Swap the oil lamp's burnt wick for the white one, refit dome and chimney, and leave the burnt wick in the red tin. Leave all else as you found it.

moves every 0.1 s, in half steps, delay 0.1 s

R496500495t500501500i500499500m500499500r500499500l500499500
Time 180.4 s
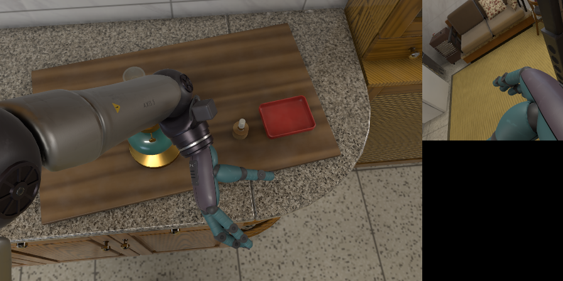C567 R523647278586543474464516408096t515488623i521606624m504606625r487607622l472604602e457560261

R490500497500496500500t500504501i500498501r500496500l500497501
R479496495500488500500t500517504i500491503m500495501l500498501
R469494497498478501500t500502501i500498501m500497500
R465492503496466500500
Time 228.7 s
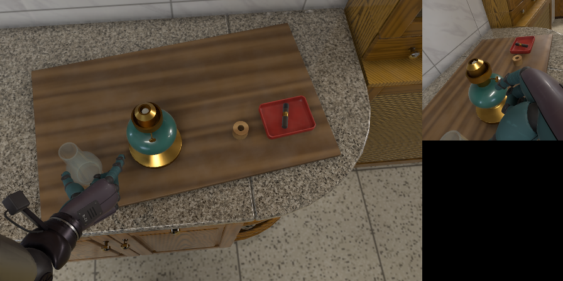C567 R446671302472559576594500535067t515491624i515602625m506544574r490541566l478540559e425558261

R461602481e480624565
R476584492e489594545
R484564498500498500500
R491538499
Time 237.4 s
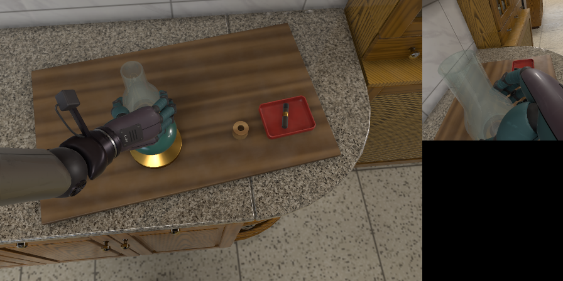C567 R470658335491559580599498512068t515504624i520586625m504587625r487585622l472583609e434549253

R497512497
R499510496
hold
hold
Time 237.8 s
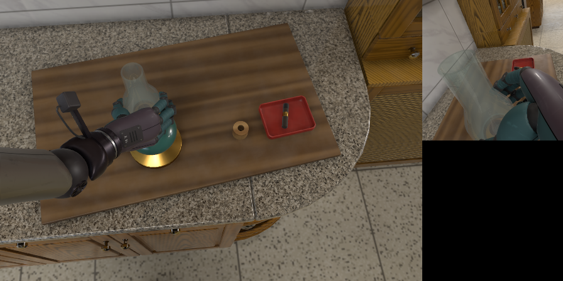C567 R470659335491559580599498512068t515504625i520586625m504587625r487585622l472583609e434550254

hold
R499508496
R499514496
R499520496
R499522496
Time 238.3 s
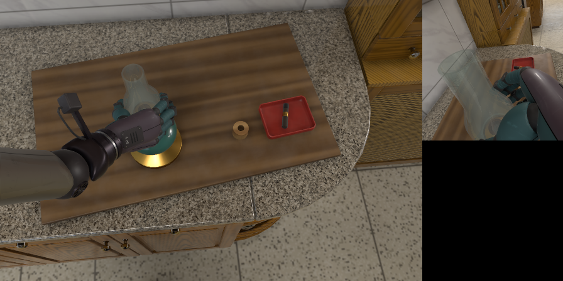C567 R470661335491559580599498512068t515504625i520586625m504587625r487585622l472583609e434551255

R499522496
hold
R497508497498500501500
R497502497t497524498m501492499
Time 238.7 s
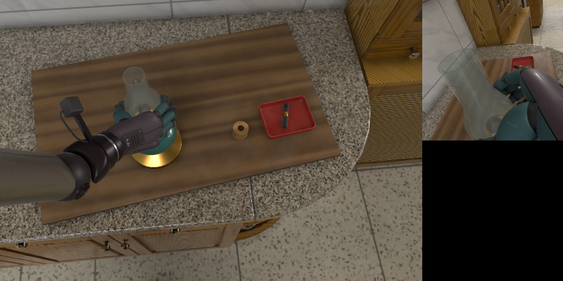C567 R470662335491559580599498512068t517504625i521586625m504587625r488584621l472583609e434552257

hold
hold
hold
R497500497t498518500i499491500m500494500
R497498497t499506500i500497500m500498500r500499500
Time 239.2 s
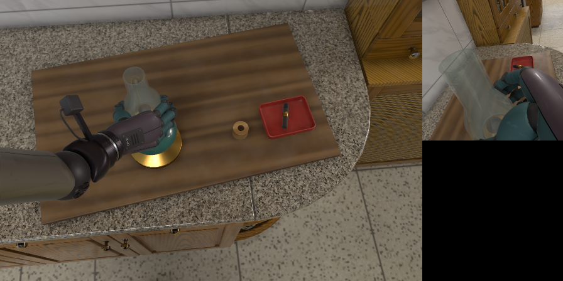C567 R470662335491560580599499512068t516504624i521586625m505587625r488585622l472583609e434552256

R499496496t500499500i500501500m500501500r500501500l500501500
R498492494t500497500i500503500m500503500r500503500l500502500
R501484480t501495500i500505500m500505500r500505500l500506500
R504474460t501488499i500513500m500515500r501515500l500514496
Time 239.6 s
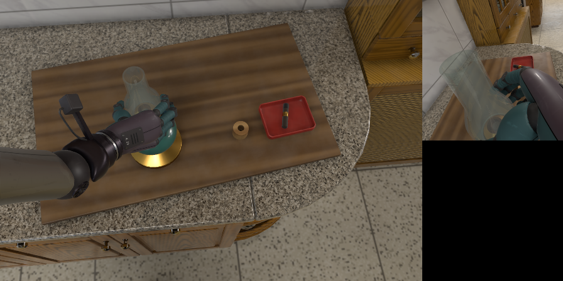C567 R470661335491560580599499512073t515501624i521589626m504590625r487587622l472585609e434551256

R507460429t500490499i500511500m500513500r500515499l500513496
R511448406t499494500i500507500m500508500r500511500l500509496
R512440391i500503500l500507497
R513438384
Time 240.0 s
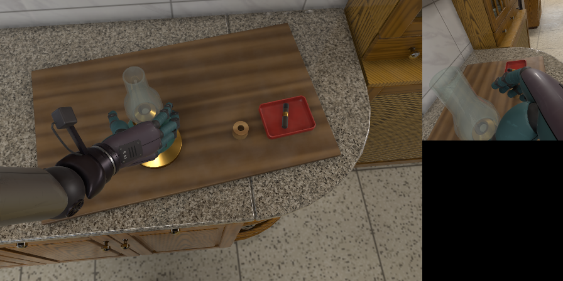C567 R471655325491560580599499512096t515490624i521600626m504602625r487602621l472598605e434545249

R512442391
R511450404
R508462424
R505472445
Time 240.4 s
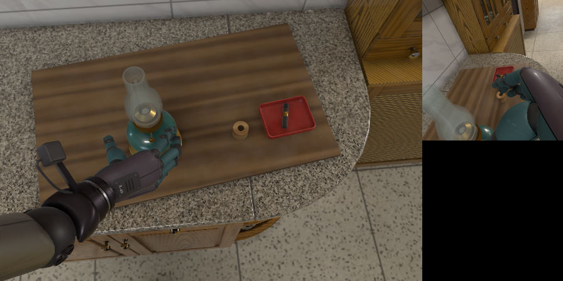C567 R473645308491560580599499512096t515491624i521602625m504602625r487603622l473600604e436535233

hold
R500494483
hold
hold
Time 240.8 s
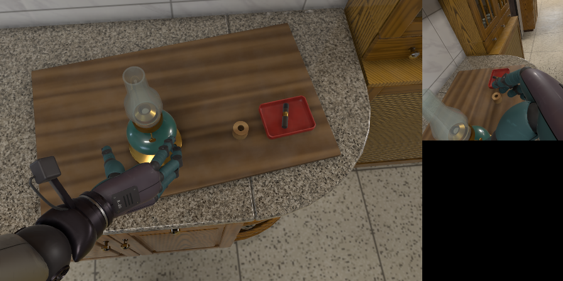C567 R474643303491560580599499512096t515491624i521602625m504602625r487603622l473600604e437532226

hold
hold
hold
hold
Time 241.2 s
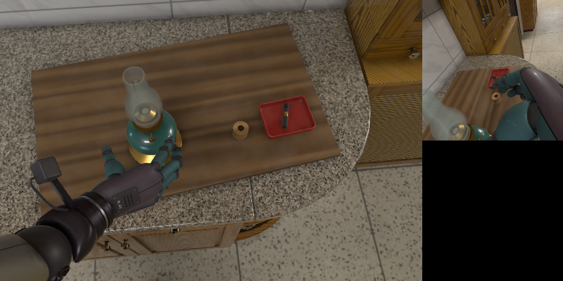C567 R474643303491560580599499512096t515491624i521602625m504602625r487603622l473600604e437532226

hold
hold
hold
hold
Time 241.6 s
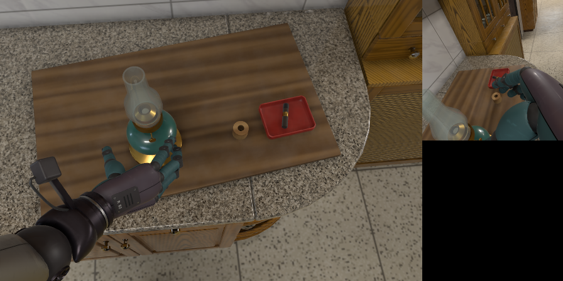C567 R474643303491560580599499512096t515491624i521602625m504602625r487603622l473600604e437532226

done
